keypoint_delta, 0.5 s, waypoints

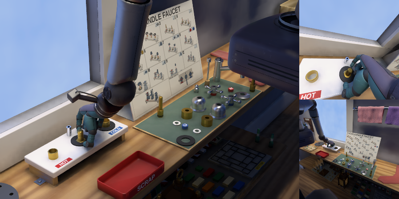R -177 681 1048, -27 96 -11, -39 0 92, 35, tips 16 12 111, 15 81 113, 6 44 68, -10 43 59, -22 39 53. Base. Camera 734, 1 47 88, 100 -1 0

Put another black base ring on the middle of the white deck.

R504487500502500495499500504t499497502i500501500m500500501r500498502l500501502 B500500500
